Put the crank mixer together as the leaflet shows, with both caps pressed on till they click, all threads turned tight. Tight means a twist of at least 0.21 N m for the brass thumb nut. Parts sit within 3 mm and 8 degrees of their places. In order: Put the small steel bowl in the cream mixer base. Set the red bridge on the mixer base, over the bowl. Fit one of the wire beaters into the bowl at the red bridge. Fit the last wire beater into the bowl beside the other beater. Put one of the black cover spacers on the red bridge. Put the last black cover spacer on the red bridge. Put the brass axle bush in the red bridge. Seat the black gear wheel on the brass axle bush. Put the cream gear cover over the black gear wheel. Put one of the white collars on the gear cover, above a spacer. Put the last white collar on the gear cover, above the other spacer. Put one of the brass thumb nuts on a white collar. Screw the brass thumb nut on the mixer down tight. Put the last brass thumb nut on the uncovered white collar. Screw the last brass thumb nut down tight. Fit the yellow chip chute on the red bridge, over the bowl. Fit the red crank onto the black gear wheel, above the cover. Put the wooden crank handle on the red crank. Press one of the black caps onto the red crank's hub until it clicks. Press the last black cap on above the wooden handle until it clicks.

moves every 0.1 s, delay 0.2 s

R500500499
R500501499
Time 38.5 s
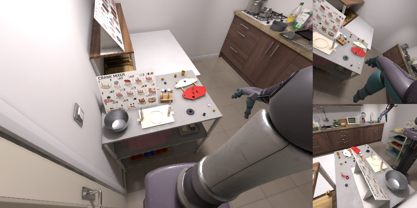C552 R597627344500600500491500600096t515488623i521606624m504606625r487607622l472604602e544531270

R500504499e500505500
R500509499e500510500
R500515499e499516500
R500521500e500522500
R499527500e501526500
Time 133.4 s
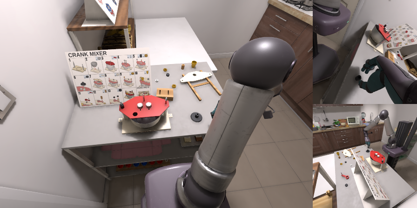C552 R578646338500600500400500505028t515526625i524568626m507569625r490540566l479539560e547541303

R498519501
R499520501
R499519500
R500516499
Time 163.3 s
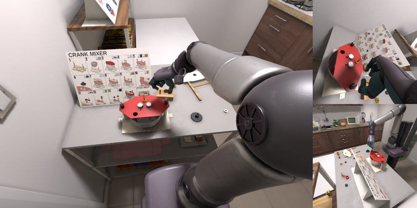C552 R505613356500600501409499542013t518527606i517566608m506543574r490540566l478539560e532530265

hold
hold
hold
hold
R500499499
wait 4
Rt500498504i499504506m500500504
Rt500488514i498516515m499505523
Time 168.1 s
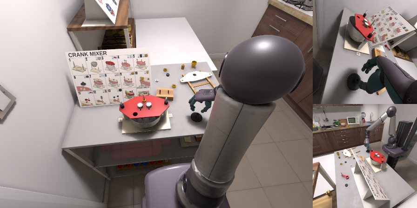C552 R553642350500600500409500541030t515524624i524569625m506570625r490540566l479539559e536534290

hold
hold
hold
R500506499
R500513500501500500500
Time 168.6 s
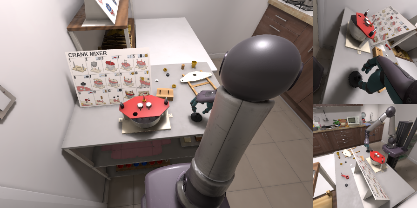C552 R554643349500600500409500541030t515524624i524569625m506570625r490540566l479539560e537535291

R500519500
R500521500
R500520499
R500517499
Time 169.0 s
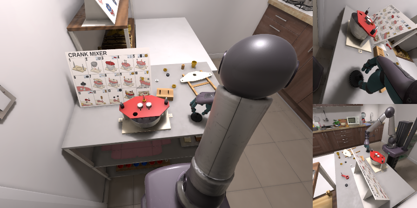C552 R554647350500600500409500541030t515524624i524569625m506570625r490540566l479539560e537536294

R501511499
R501506499
hold
hold
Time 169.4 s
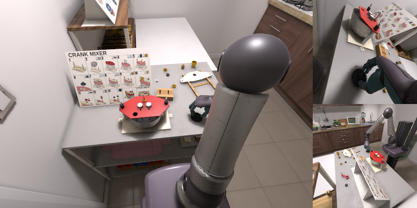C552 R554652350500600500409500541030t515524624i524569625m506570625r490540566l479539560e539537297

hold
Rt500504500i500495500m500495500
hold
Rt500504500i500495500m500495500
Rt500504500i500495500m500495500
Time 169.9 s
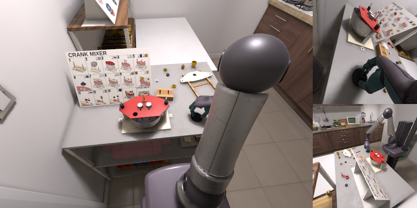C552 R554652350500600500409500541027t515526624i524567625m506568625r490540566l479539560e539538298

Ri500495500m500495500
Rt500503500i500495500m500495500
Rt500504500i500494500m500495500
Rt500499500i500499500m500495500
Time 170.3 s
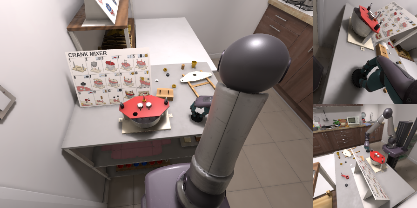C552 R554652350500600500409500541016t515530624i524561626m506561625r490540566l479539560e539538298

Rm500495500
Rt500505499i499496499m500499499
Rt501512497i499493498m500498498r500500498l500500498
Rt501511497i499494498m500499498r500500497
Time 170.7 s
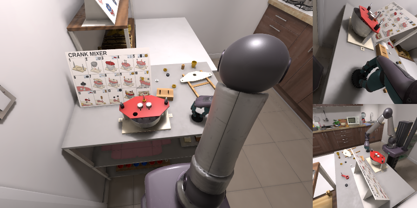C552 R554652350500600500409500541015t515529625i524560626m506557626r490540566l479539560e539538298

Rt501511497i499494498m500498499l500500497
Ri499493498m500497499r500500497
Rr500500497l501500498
Rt502510498l501501498
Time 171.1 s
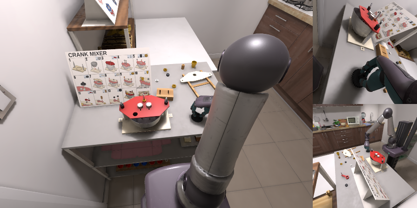C552 R554652350500600500409500541011t514532624i524559626m506557625r490540563l479540557e539538298

Rr500500497l501501498
hold
Rt503510497r500500497l500500498
R498494499500501500500
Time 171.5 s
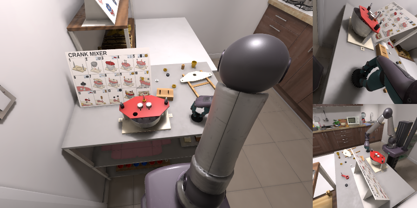C552 R554652350500600500409500541011t514532624i524559626m506557625r490540560l479540554e539538298

R495484500r499501498l500500498
R486470502500504501500
R474457504500507501500
R463448506500510500500i498492497r500501499l500501499
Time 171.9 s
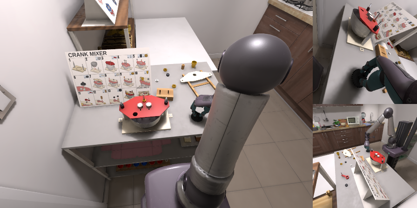C552 R554650350500600500409500541011t515532624i525559626m506557625r490541558l479540552e538537297

R457442506500512500500
R455440507500513500500
R455438507500513501500t503510497m500498499r500501499
R455439507501513501500
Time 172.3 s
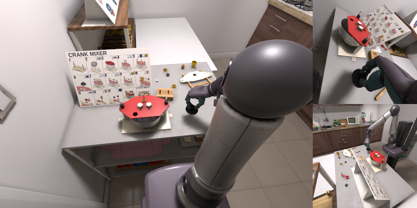C552 R543634352500600500414500551011t515532624i524559626m506557625r490542557l478541551e533532282

R453439507501513501500
R448446506501513501500
R441457504500513501500
R434470502500514501500
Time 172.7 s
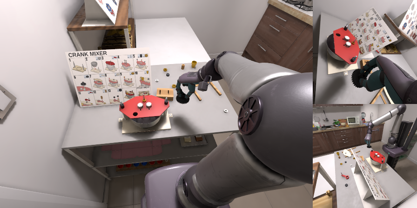C552 R529616355500600500422500562011t515532624i524559626m506557625r490542556l478542551e532530264

R429481501500514501500
R426489501500514501500
R426494500501513501500
R432496500501512501500
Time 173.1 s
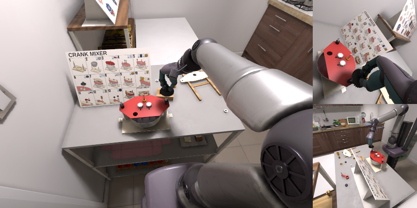C552 R508606357500600500431500573011t515532624i524559626m506557625r490542556l478542551e533530255

R444498500501509501500
R461499500501507501500t503510497r500501500
hold
R491499499
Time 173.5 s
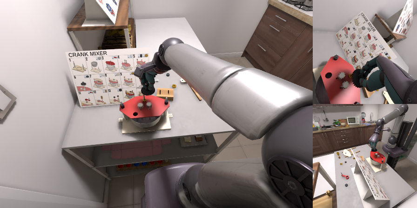C552 R488605357500600501441499580011t515532624i524559626m506557625r490542556l478542551e534530255

hold
hold
hold
hold
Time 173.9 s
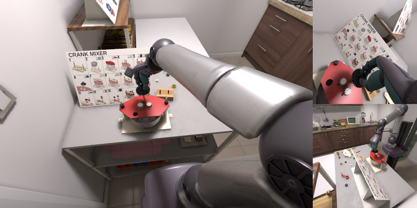C552 R484605357499600501443499582011t515532624i524559626m506557625r490543556l478542551e534530257

R501501499
R501503499500499500500
R501505500
R502507500499498500500
R502507500
R502507500
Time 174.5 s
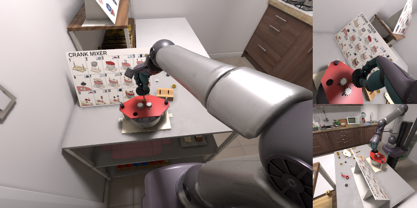C552 R484606357499600501442499582011t515532624i524559626m506557625r490543556l478542551e534530257

R501507499500499500500
R501507499500498500500
R501507499
R501507500
